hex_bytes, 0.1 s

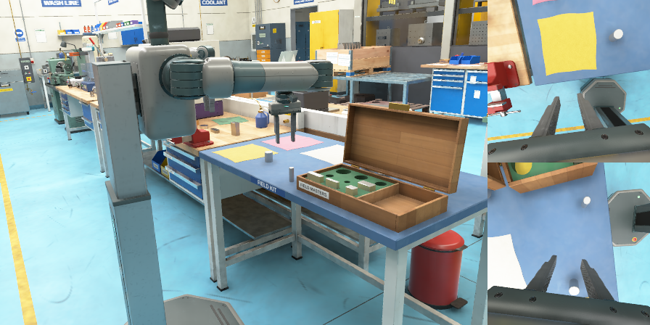R 157 429 1690, 0 100 6, -98 2 -21, 57. L -181 318 1923, 0 100 0, 54 0 -84, 41. Base. Camera 566, -2 30 96, 100 5 0

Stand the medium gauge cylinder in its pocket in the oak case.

71486881980E7DA8CF89D800800800800800800AED800800800
